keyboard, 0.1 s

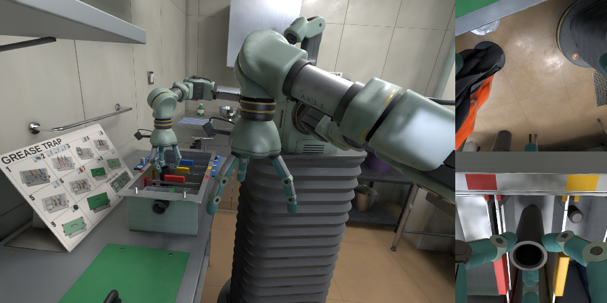R -209 339 774, 2 100 -2, 54 1 84, 30, tips 0 -24 145, 18 10 145, -22 12 146. L 54 216 388, 0 100 0, -12 0 99, 142, tips 0 82 147, 71 -41 147, -71 -41 147. Base. Camera 492, 2 32 95, 100 -7 0

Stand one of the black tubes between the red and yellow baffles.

R> f6 x15
